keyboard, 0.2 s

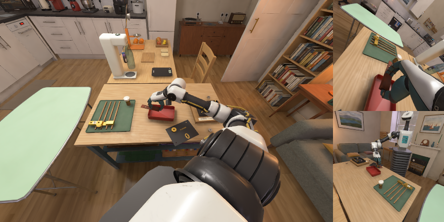R -51 539 477, -8 100 2, -96 -9 27, 44, tips 15 17 124, 24 76 125, 7 76 125, -10 43 56, -22 41 51. Base. Head -44 48. Camera 1427, 2 77 64, 100 -3 0

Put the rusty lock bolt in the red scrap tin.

> d5 r7 w25 q2 x15
